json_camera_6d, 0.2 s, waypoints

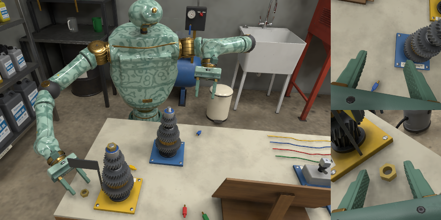R -324 289 841, 69 71 -14, -59 45 -67, 55. L 171 -64 959, -14 99 -8, -98 -13 17, 58. Base. Camera 1534, 1 -82 -57
{"right": {"position": [-0.324, 0.289, 0.841], "rotation": [0.411, -0.543, -0.732, -0.591, 0.452, -0.668], "gripper": 0.055}, "left": {"position": [0.171, -0.064, 0.959], "rotation": [-0.157, -0.097, -0.983, -0.977, -0.127, 0.169], "gripper": 0.058}, "base": [0.000, 0.000, 0.000]}

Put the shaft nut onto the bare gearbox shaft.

{"right": {"position": [-0.314, 0.305, 0.843], "rotation": [0.411, -0.543, -0.732, -0.594, 0.450, -0.667], "gripper": 0.055}, "left": {"position": [0.170, -0.065, 0.959], "rotation": [-0.158, -0.098, -0.983, -0.977, -0.127, 0.169], "gripper": 0.058}, "base": [0.000, 0.000, 0.000]}
